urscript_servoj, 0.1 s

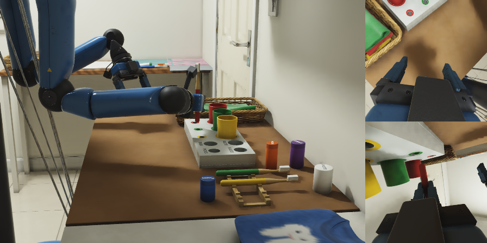R joints 45 -12 108 73 -81 99, 455 -290 115, 80 54 -27, -56 83 0, 14. L joints -28 -3 121 27 -94 -45, 377 -58 106, 8 -57 -82, -99 -15 0, 94. Torso joints 657. Base. Camera -384 -1379 447, 56 78 -27, 81 -58 0
servoj([0.7792, -0.2165, 1.8906, 1.2791, -1.4149, 1.7243]) # right
rq_move(218) # right
servoj([-0.4888, -0.0597, 2.1053, 0.4789, -1.6443, -0.7918]) # left
rq_move(1) # left
set_torso([0.657])
set_base([0.000, 0.000, 0.0000])

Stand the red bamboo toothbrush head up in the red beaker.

servoj([0.6528, -0.2393, 1.8931, 1.2638, -1.2861, 1.7425]) # right
rq_move(234) # right
set_base([0.000, 0.000, 0.0005])
